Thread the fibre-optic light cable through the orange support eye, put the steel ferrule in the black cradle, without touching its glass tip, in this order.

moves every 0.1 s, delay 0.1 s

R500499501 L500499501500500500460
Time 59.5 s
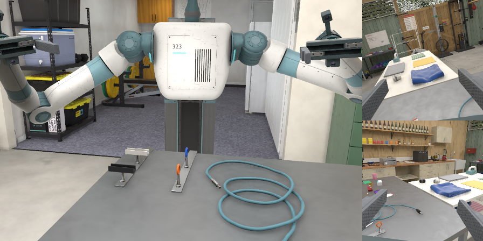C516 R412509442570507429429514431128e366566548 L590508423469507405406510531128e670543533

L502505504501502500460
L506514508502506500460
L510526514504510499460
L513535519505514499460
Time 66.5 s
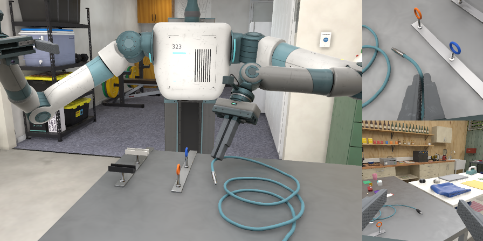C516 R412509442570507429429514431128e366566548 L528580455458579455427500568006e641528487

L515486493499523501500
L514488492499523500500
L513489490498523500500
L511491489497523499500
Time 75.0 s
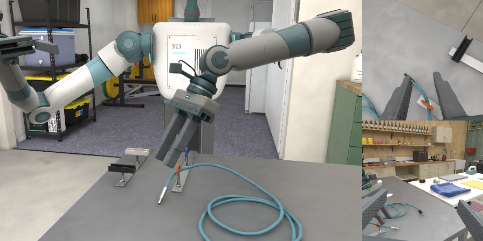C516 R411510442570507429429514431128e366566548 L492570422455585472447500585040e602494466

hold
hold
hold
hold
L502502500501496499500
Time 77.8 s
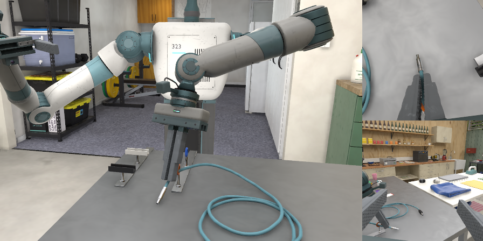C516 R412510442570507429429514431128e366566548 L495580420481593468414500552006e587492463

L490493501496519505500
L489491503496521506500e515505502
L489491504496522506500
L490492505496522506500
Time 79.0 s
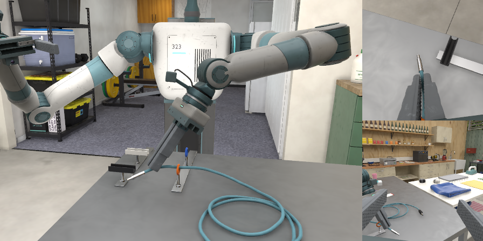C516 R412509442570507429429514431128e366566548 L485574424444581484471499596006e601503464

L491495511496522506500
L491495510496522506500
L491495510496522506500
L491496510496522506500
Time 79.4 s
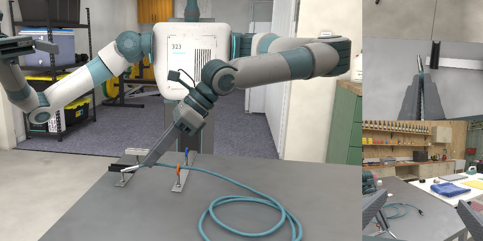C516 R412509442570507429429514431128e366566548 L481573428436577496497502600006e602510465

L491497511496521506500
L491498510496518505500
L491499508497515504500e487512498
L490501507498509503500e488508498
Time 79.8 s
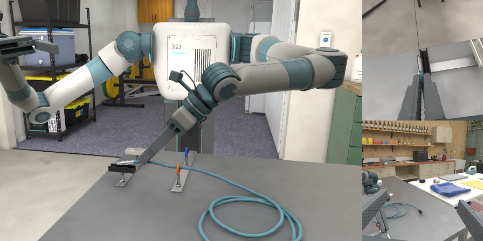C516 R412510442570507429429514431128e366566548 L478572431432573509521507598006e599518464

L489503506
L492507505
L497509503
L502511501
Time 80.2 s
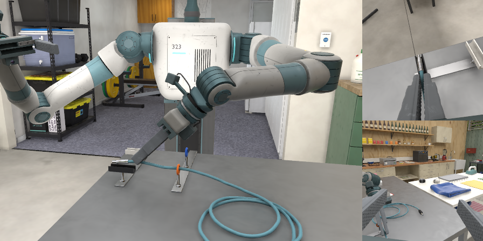C516 R412509442570507429429514431128e366566548 L474573433431571514528509595006e596520464

L504511500
L505510500
L504508501
hold
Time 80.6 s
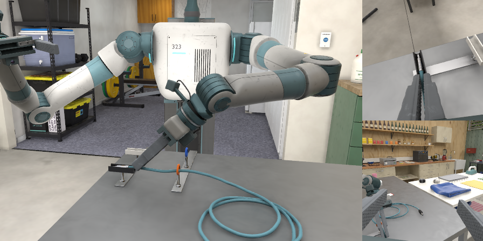C516 R412510442570507429429514431128e366566548 L475577433431571514528509595006e596523464

L502502501
hold
hold
L501500501
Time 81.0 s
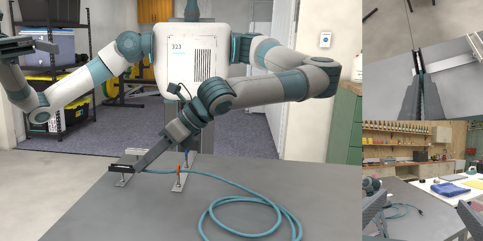C516 R412509442570507429429514431128e366566548 L475578433431571513528509595006e597524464

L501500501500500500540
L501500501500500499540
L501500501500500499540
L500498501499500500511
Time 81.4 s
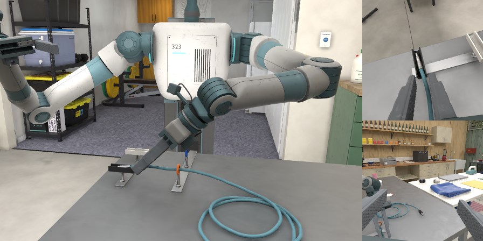C516 R412510442570507429429514431128e366566548 L475579432431571514528509596039e597524464

hold
hold
hold
L502489501
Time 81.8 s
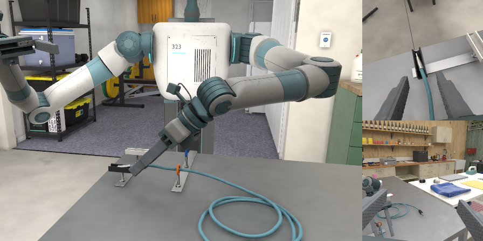C516 R412509442570507429429514431128e366566548 L475579432431571513528510595050e597524464

L503478502
L505462505
L507454508
L509452513
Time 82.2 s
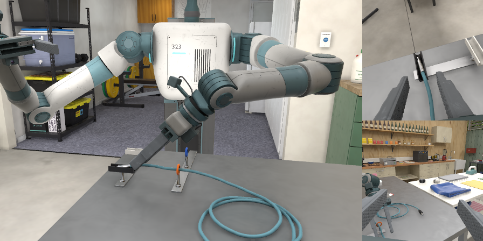C516 R412510442570507429429514431128e366566548 L476573433431571513528510596050e598520464

L511455517
L512463519
L511472519501501500500
L508483514
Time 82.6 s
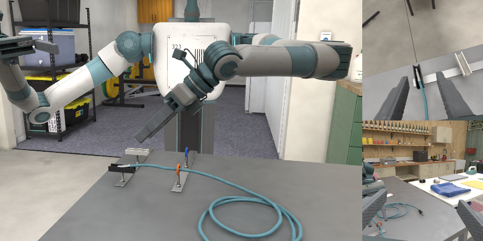C516 R412509442570507429429514431128e366566548 L479558438431571513528510595050e603511465

hold
L502497503
hold
hold
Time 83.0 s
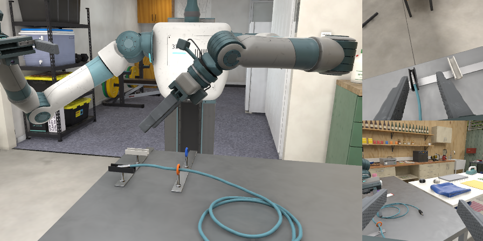C516 R412510442570507429429514431128e366566548 L481554441431571514529509595050e605509466

hold
hold
hold
hold
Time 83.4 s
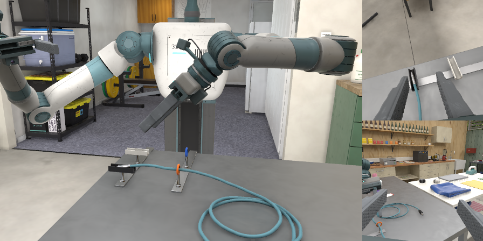C516 R412509442570507429429514431128e366566548 L481554441431571514529509595050e605509466

hold
hold
hold
hold
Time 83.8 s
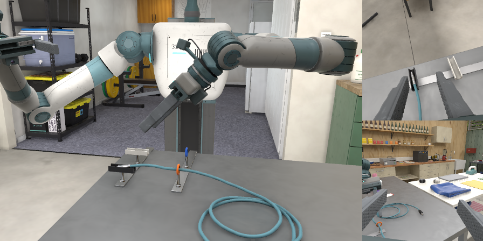C516 R412509442570507429429514431128e366566548 L481554441431571514529509595050e605509466

done
